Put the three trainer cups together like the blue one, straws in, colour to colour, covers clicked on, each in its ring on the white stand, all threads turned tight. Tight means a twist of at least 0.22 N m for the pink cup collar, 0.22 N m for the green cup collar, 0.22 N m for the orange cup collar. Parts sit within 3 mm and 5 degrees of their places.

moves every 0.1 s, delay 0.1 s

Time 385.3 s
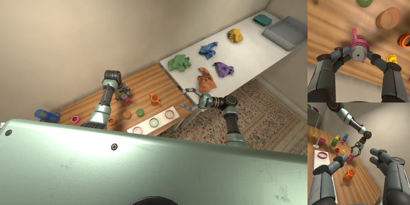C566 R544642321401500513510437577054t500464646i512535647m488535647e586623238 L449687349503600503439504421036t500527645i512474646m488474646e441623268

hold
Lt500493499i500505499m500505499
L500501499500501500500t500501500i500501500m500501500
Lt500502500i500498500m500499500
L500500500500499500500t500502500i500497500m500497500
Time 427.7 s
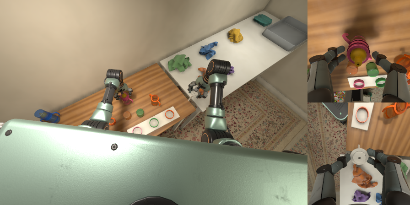C566 R567658338488599501432491573036t500473645i512527647m488527646e565621261 L450688350499600501595500532060t500539646i512462646m488462647e443623270

L500501499500502500500t500491498i500507499m500507499
L500502499500505500500t500477493i500517496m500516496
L500504498500523500500t500464485i500528491m500527491
L500506498500544500500t500462484i500530491m500529491
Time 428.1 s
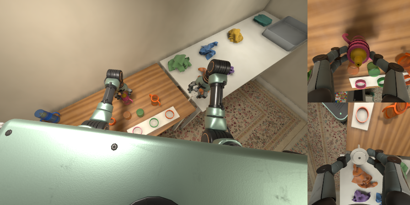C566 R567658338488599501432491573036t500473645i512527647m488527646e565621261 L450689350499600501598501518047t500532645i512467646m488468646e443623270

L500507497500555500500t500462483i500532490m500530490
L500509497499557500500
L500511497499558500500t500463484
L500513496499557499500m500531490
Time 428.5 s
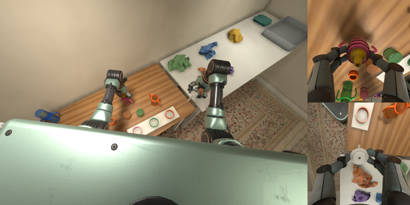C566 R567658339487599501432490573036t500473645i512527647m488527646e565621261 L450689350499600501587501450046t500531644i512467646m488468646e443623271

L500515495499558499500
L500517495498559500500
L500519494498557500500
L500521494498557500500
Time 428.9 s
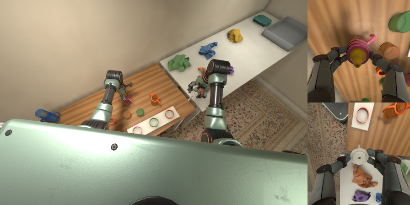C565 R567658339487599501432490573036t500473645i512527647m488527646e565621262 L449690351500600502521502402046t500531644i512467646m488468646e442623272

L500522494498558500500
L500522494497558500500
L500522493497557501500
L500522493497558501500
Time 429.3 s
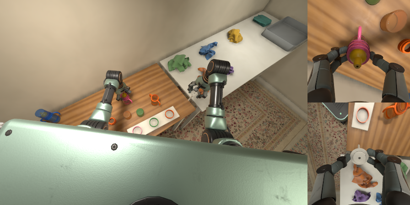C565 R567658339487599502432490573036t500473645i512527647m488527646e565621263 L449690352501600503442503419046t500532644i512468645m488469645e441623272

L500521493497558501500
L499521492496557501500
L499521492497552501500
L498521492497540501500
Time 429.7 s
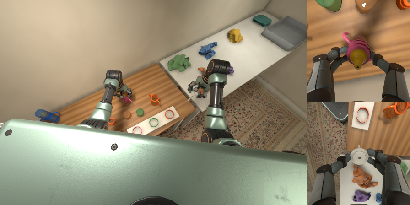C565 R567658339487599501432490573036t500473645i512527647m488527646e565621262 L449690352501600502400501496046t500532644i512468645m488470645e441622273

L498521492497527501500
L498521492497523501500
L498521492498522501500
L498521492498522501500
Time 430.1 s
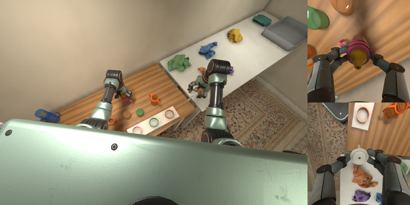C565 R567658339487599501432490573036t500473645i512527647m488527646e565621262 L449690352501600502405501533046t500532644i512468645m488470645e441622273

L498521492498522501500
L498521492498522502500
L498521492498520502500
L499502501500500500500t500461484i500530492m500528492
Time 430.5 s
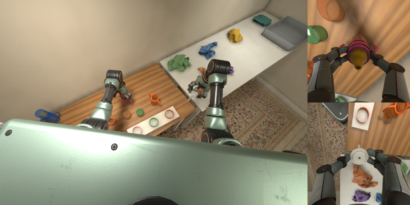C565 R567658339487599501432490573036t500473645i512527647m488527646e565621263 L449690352501600502418500557046t500533644i512469645m488470644e441622273

hold
hold
hold
Lt500462484i500532490m500530490
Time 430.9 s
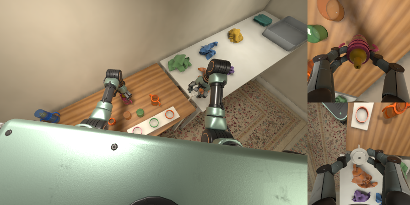C566 R567658338488599501432491573036t500473645i512527647m488527646e565621261 L450690351502600501416501554046t500532644i512468646m488469645e442622272

hold
hold
L500501500500500500500
hold
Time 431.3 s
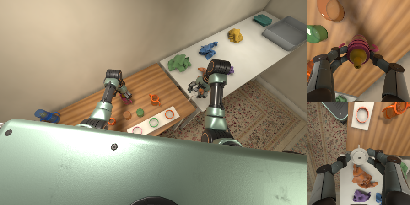C566 R567658338487599501432490573036t500473645i512527647m488527646e565621261 L450690351501600501416501554046t500532644i512468646m488469645e442622272

hold
hold
hold
L500500499500500500500
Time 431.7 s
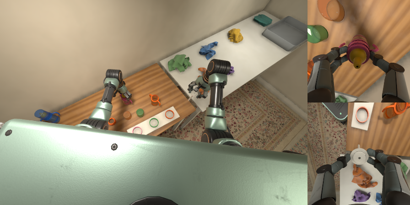C566 R567658338488599501432491573036t500473645i512527647m488527646e565621261 L450690351502600501416501554046t500532644i512468646m488469645e442622272

hold
hold
hold
hold
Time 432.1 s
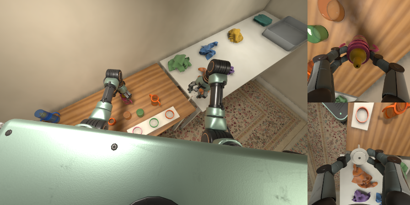C566 R567658338488599501432491573036t500473645i512527647m488527646e565621260 L450689351502600501416501554046t500532644i512468646m488469645e442622271

L500503499t500466487i500529492m500527492
L499505499501501501500t500484496i500513497m500513497
L499505498501500501500t500501500i500500501m500500501
L499504498t500501500i500498500m500498500
L499501498t500502500i500497500m500497500
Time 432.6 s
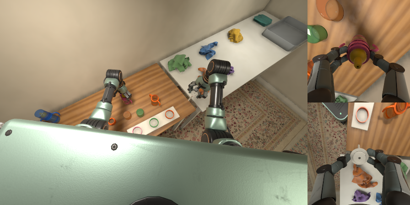C566 R567658338487599501432490573036t500473645i512527647m488527646e565621261 L450690352501600502416500554048t500534644i512467646m488469646e442622272

L499496498t500502500i500496500m500496500
L500488498t500505500i500494500m500493500
L499482498500499500500t500505501
L496480496500497500500m500496501
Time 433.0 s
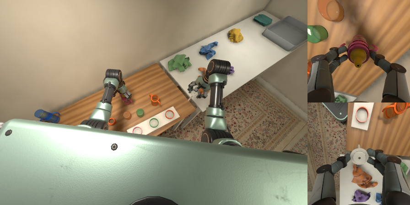C566 R567658338488599501432491573036t500473645i512527647m488527646e565621260 L450686351501600502416500554058t500538644i512462646m488463646e441622270

L491483492500494500500t500503501m500497501
L482491485499487500500i500499501
L472500477499481500500
L464509468498474499500
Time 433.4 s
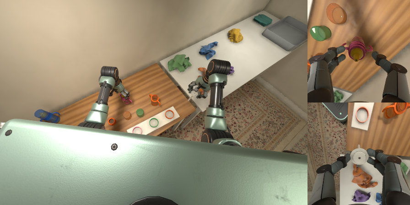C566 R567658338487599501432491573036t500473645i512527647m488527646e565621261 L444681346501600501409500542065t500541645i512459646m488459647e434623265

L458513464498469499500
Ri500489497m500491498 L455512471498467500500
L454510483498465500500
L455510498499464500500
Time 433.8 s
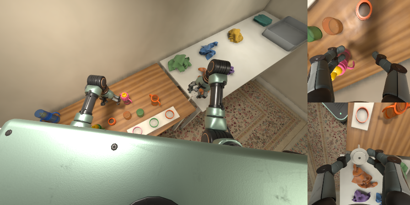C566 R567658338488599501432491573036t500473645i512527647m488527646e566621261 L429684335501600499400501504065t500542645i512459647m488459647e421622256

L455514507499464500500
L453519508499463501500
L453524503500464501500
L456527495501466502500
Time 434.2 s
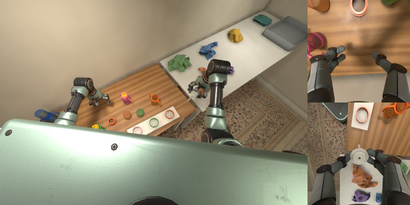C566 R567658338488599501432491573036t500473645i512527646m488527646e566621261 L409690336502600498412501453065t500542646i512459647m488459647e409617259

L464526490501472502500
L474519490501480501500
L484512493501487501500
L492506496500493501500
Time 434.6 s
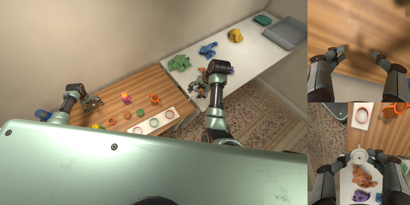C566 R567658338488599501432491573036t500473645i512527646m488527646e566621261 L393700333501600499439500421065t500542646i512459647m488459647e405614260

hold
hold
hold
hold
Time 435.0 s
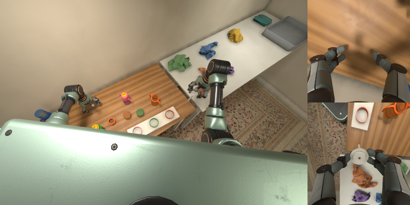C566 R567658338488599501432491573036t500473645i512527646m488527646e566621261 L391702332500600499444499417065t500542646i512459647m488459647e404614260

hold
B499503505
B497513518
B493526536
B489537551
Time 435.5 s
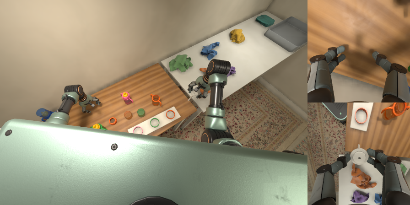C566 R566659338487599501432490573036t500473645i512527646m488527646e563621261 L390701332500600499444499417065t500542646i512459647m488459647e402614260

B486543560
B486545562
B488539554
B492529541
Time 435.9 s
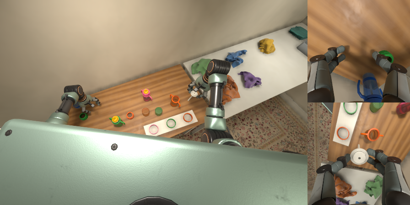C566 R568658338488599501432491573036t500473645i512527646m488527646e565621261 L392702332501600499444499417065t500542646i512459647m488459647e403614258

B495515524
hold
hold
hold
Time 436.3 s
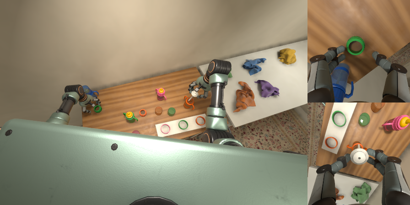C566 R569658338488599501432491573036t500473645i512527646m488527646e568621261 L393702333500600499444500417065t500542646i512459647m488459647e406614261

L497502499
hold
hold
hold
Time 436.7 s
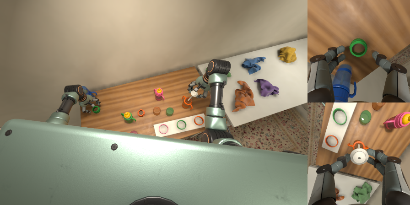C566 R567658338488599501432491573036t500473645i512527646m488527646e566621261 L391702332500600499444499417065t500542646i512459647m488459647e404614260

hold
hold
hold
R502502501 L500501499500495500500
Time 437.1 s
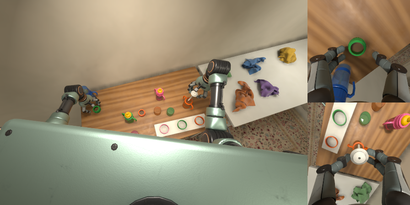C566 R567658338487599501432491573036t500473645i512527646m488527646e565621261 L391702333500600499444499417065t500542646i512459647m488459647e404614260

R504503503 L499501499500488500500
R507505505 L500501499500478500500
R509506506 L502502499500469500500
R509507506 L503502500500460501500
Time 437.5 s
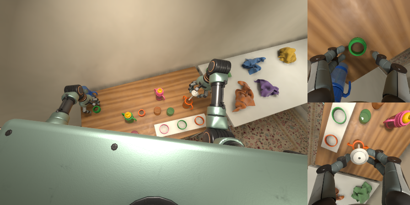C566 R569659340488599501432491573036t500473645i512527646m488527646e567620262 L391702332500600499459499409065t500542646i512459647m488459647e405614261

R507505505 L502502500500454501500
R504503502 L501502499501453501500
L501502499501452500500
L502502499500452500500
